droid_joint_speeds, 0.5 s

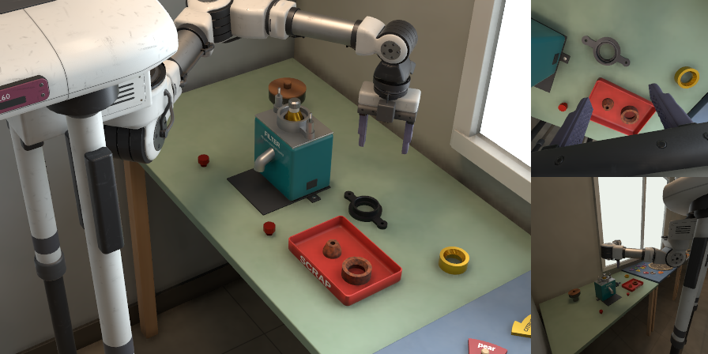R joints -43 95 88 100 85 91 82, 748 -65 209, -1 0 -100, 66 -75 0, 74. Torso joints 671. Base. Camera -245 -1120 1212, 44 66 -61, 83 -55 2

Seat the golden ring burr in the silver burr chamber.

[0.64, -0.16, 0.20, -0.49, 0.16, -0.17, -0.50, 0.32, 0.000, 0.000, 0.000, 0.000]
